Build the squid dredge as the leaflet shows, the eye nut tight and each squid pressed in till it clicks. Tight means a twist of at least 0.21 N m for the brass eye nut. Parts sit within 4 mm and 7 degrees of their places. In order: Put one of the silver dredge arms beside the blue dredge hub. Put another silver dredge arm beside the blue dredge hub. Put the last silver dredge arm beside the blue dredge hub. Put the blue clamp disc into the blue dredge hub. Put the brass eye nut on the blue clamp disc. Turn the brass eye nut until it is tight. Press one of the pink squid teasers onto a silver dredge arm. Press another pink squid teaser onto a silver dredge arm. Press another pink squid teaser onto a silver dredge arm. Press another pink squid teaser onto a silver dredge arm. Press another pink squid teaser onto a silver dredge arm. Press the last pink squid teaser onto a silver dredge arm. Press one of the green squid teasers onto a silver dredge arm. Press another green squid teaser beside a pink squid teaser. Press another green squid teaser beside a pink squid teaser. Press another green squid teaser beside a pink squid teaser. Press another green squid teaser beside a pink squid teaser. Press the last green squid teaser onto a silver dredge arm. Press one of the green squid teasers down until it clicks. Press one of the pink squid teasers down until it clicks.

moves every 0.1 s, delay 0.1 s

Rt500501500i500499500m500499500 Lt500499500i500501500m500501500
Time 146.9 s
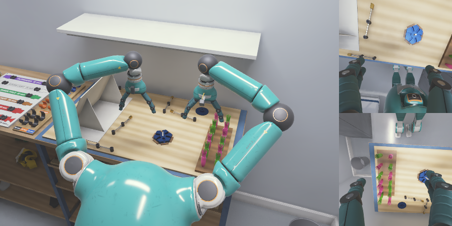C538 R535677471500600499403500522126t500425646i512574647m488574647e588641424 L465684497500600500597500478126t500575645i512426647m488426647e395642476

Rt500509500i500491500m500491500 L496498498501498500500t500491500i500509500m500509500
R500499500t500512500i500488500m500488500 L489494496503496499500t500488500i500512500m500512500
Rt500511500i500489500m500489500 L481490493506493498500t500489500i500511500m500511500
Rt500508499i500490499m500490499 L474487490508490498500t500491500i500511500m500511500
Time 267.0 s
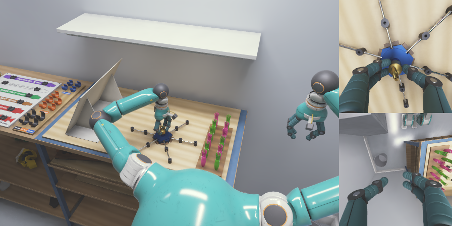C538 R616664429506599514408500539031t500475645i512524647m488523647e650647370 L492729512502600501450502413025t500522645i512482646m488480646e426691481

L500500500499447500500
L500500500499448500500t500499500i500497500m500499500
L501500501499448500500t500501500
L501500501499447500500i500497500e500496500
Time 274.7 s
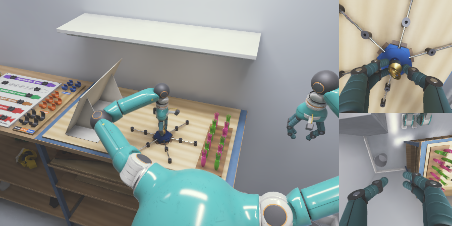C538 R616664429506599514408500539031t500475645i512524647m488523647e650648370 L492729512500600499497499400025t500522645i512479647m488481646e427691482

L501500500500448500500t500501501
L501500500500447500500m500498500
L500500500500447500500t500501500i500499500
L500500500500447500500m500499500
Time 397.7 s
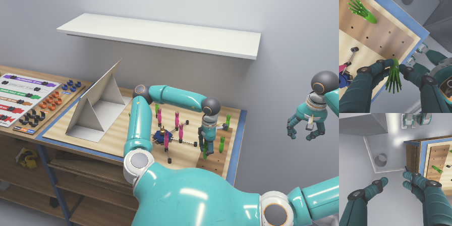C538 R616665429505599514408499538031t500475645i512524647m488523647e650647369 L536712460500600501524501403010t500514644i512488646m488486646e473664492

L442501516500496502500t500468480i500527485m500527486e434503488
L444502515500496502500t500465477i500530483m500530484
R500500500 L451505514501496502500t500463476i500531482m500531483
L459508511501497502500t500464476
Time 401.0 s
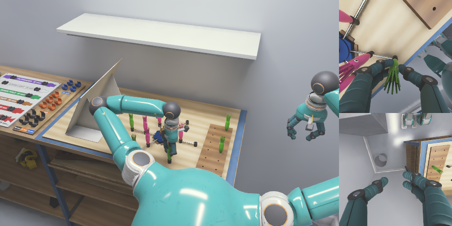C538 R616665429506599514408500538031t500475645i512524647m488523647e650647369 L501725469498600502533503406009t500513643i512489646m488486645e429671480

L499500501499500500500
hold
hold
hold
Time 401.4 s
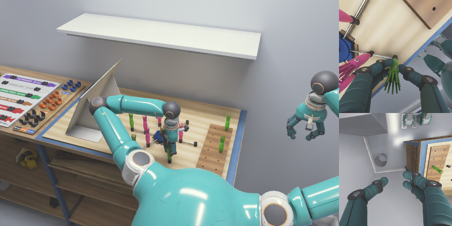C538 R616665429506599514408500539031t500475645i512524647m488523647e650647369 L501724469498600502533503406009t500513644i512489646m488486646e429671480

hold
L499501500t500472484i500525488m500524489
L499500500t500490496i500509497m500509497
Lt500501500i500499500m500499500
Lt500502500i500498500m500498500
Lt500502500i500497500m500497500
Lt500503500i500496500m500496500
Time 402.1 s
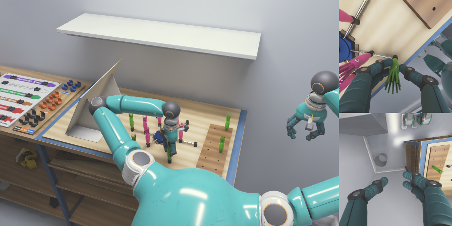C538 R616665429506599514408500539031t500475645i512524647m488523647e650647369 L501724469498600502533503406013t500516644i512487647m488484646e429671480

hold
hold
Lt500500499
L500498500t500503500i500494500m500497500
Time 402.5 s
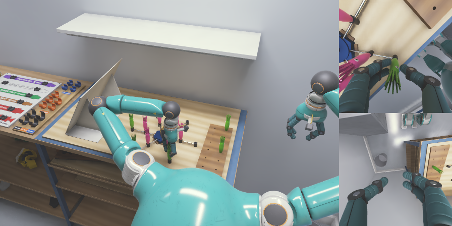C538 R616665429506599514408500539031t500475645i512524647m488523647e650647369 L501724469498600502533502406020t500518644i512483647m488480647e429671480

L500489500t500511501i500488500m500491500
L500477500t500512502m500491500
L501465500t500509501i500492500
L504459501
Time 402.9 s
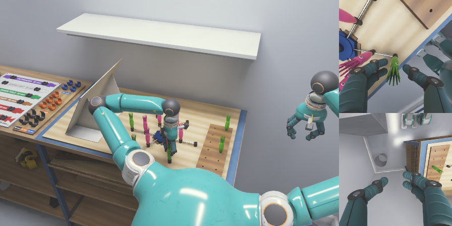C538 R616665429506599514408500539031t500475645i512524647m488523647e650647369 L501719469498600502533502406035t500526645i512474647m488474647e429670480

L518464504t500502500e523487510
L535475508499502500500e539489518
L548489511499503500500
L555500513500503500500
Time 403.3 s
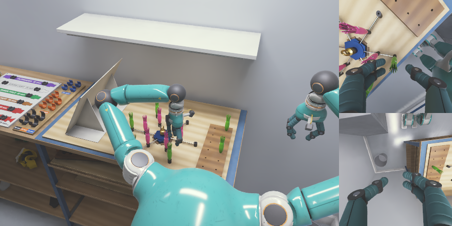C538 R616665429506599514408500539031t500475645i512524647m488523647e650647369 L509704471498600501532502405043t500530645i512471647m488471647e439664484

L557506513500504499500
L557508513500504499500
L557508513500503499500
L556508512500503499500e549503503
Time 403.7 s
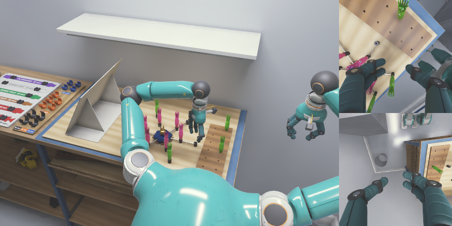C538 R616665429506599514408500539031t500475645i512524647m488523647e650647369 L533705477498600500526501404043t500531645i512471647m488470647e464666492

L550509510500503498500
L542508508500503498500
L532508505500503499500
L523507503501502499500
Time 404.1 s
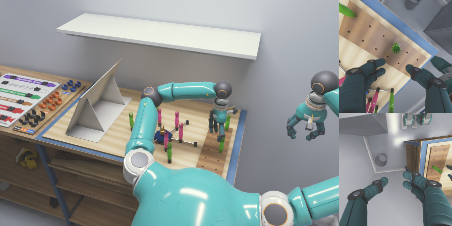C538 R616665429506599514408500539031t500475645i512524647m488523647e650646369 L555709481499600499522499402043t500531645i512471647m488470647e484668492

L512504501
L504501500
hold
hold
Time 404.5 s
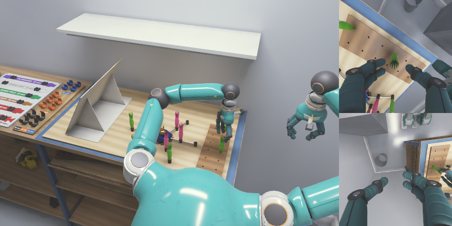C538 R616665429506599514408500538031t500475645i512524647m488523647e650646369 L562710481499600500520500402043t500531645i512471647m488470647e490669491

hold
L500507500t500495500i500506500m500505500
L500516500500501500500
L500525500t500495500m500505500
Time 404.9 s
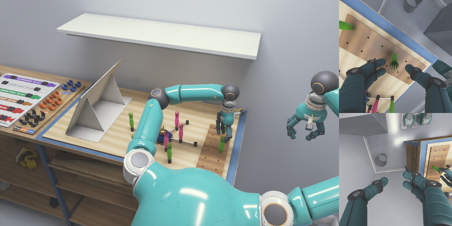C538 R616665429506599514408500539031t500475645i512524647m488523647e650646369 L562713481500600500520500402039t500529645i512473647m488472647e489670492

L500529500t500495500i500506500m500505500
L500527500500500499500t500495500i500506500m500505500
L500520500t500495500i500506500m500505500
L499510500t500495500i500506500m500505500
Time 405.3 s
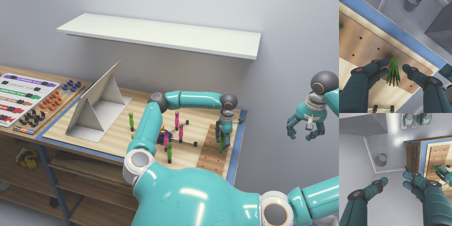C538 R616665429506599514408500539031t500475645i512524647m488523647e650646369 L562724482500600500520500402026t500522645i512480647m488478647e488676493

Lt500495500i500506500m500505500
L500500500t500495500i500506500m500505500
Lt500495500i500506500m500505500
Lt500501500i500501499m500505500
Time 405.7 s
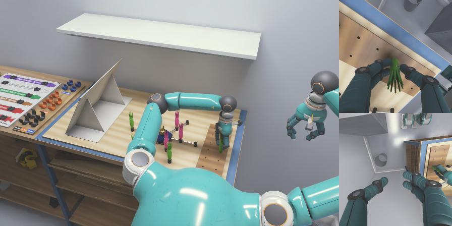C538 R616665429506599514408500539031t500475645i512524647m488523647e650646369 L561726482500600500520500402016t500517645i512485647m488484647e488677493

Lt500501500m500505500
Lt500491497i500508497m500506498
Lt500475488i500519492m500515493
Lt500468483i500524489m500520490
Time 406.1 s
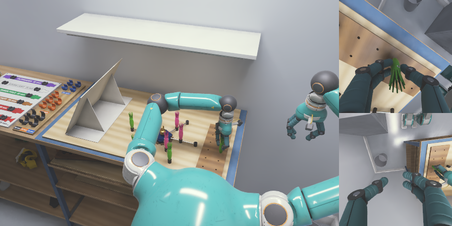C538 R616665429506599514408500539031t500475645i512524647m488523647e650646369 L561726482500600500520500402013t500517646i512487646m488487647e488677493

Lm500520490
L500498500i500524489m500521490
L500490500t500473485
L500481501
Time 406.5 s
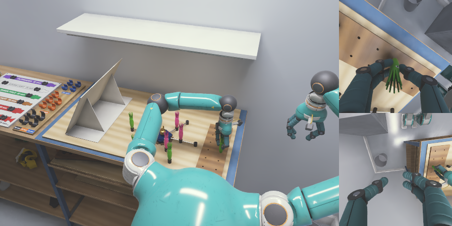C538 R616665429506599514408500539031t500475645i512524647m488523647e650646369 L561725482500600500520500402010t500514645i512487646m488487646e488677493

L496475507
L491474515500501501500
L482484531500502501500
L473498545500503500500e472500504
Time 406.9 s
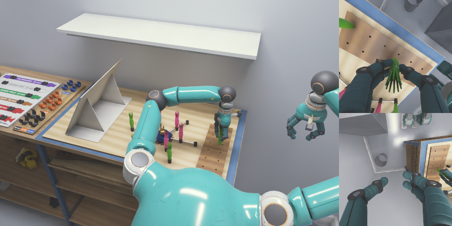C538 R616665429506599514408500539031t500475645i512524647m488523647e650646369 L559715486500600500518500402010t500514645i512487646m488487646e487672493

L468507551501503500500e470505504
L468509551501503501500e474507503
L469509551501503501500e476505501
L469509551502503501500
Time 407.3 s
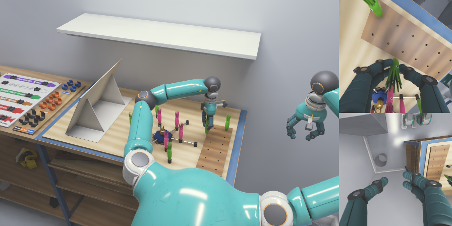C538 R616665429506599514408500539031t500475645i512524647m488523647e650647370 L545717508500600500514500401010t500514645i512487646m488487646e475674494

L469509551502504501500
L469510549501503501500i500524488
L473499543501503500500t500471484i500526487m500522489
L477491535t500468480i500529484m500525486
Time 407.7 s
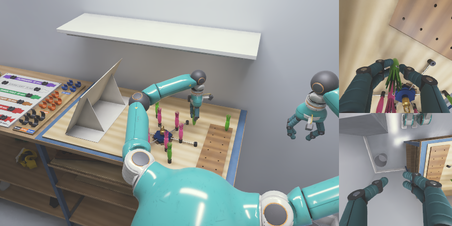C538 R616665429506599514408500539031t500475645i512524647m488523647e650646369 L532721530499600502509502400010t500514645i512487646m488487646e468676495

L484493523501501501500t500465476i500531482m500528484
L490501514501501501500t500469481i500528485m500524487
L496503506t500473486i500524488m500520490
L499501502t500474486i500525488
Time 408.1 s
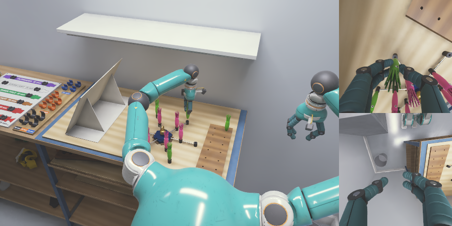C538 R616665429506599514408500539031t500475645i512524647m488523647e650646369 L526719539499600503507503400009t500514644i512487646m488487646e467676494

hold
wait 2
L500501499
L500504499500500499500
L499505499500500498500
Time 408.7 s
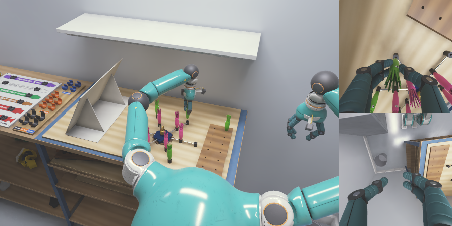C538 R616665429506599514408500539031t500475645i512524647m488523647e650646369 L526719539498600503507503400010t500514644i512487646m488487646e467676494

L499505499
L500505500
L500506500
L500506500
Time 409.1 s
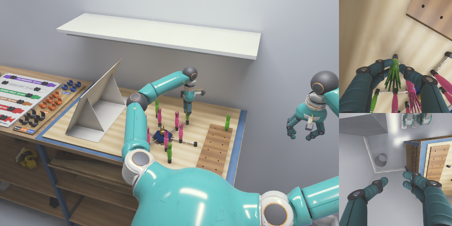C538 R616665429506599514408500538031t500475645i512524647m488523647e650646369 L525721539500600503507503400010t500514644i512487646m488487646e465677495

hold
L500501500
hold
hold
